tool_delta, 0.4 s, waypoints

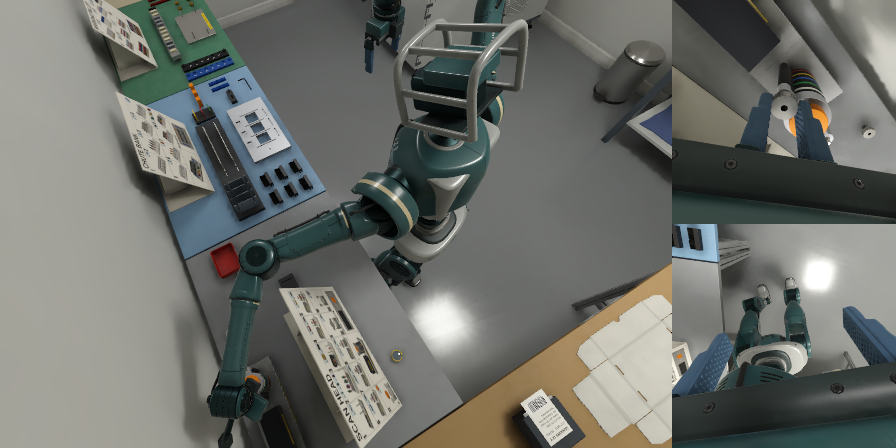R 103 652 854, 0 100 0, 65 0 76, 110. L -258 976 -24, 0 100 0, -89 0 46, 24. Base. Camera 2004, -4 90 44, 100 5 0

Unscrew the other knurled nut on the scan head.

R500500500 L500501501500500610510 B500500500
